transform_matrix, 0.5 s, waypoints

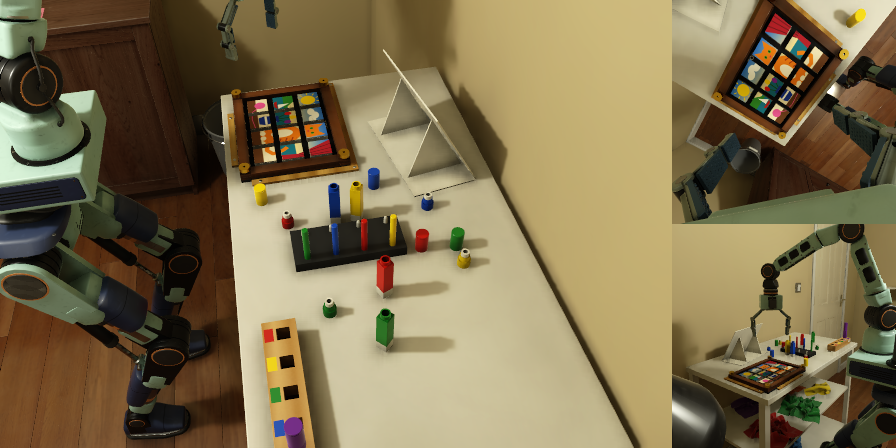R 449 206 1025, 0 0 -100, -64 -76 0, 138. Base. Camera 453 -1024 1730, 9 68 -73, 98 -17 -4
matrix: 0.764 -0.645 -0.005 0.449 -0.645 -0.764 -0.002 0.206 -0.002 0.004 -1.000 1.025; gripper: 0.138
base: 0.000 0.000 0.000

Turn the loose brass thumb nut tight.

done
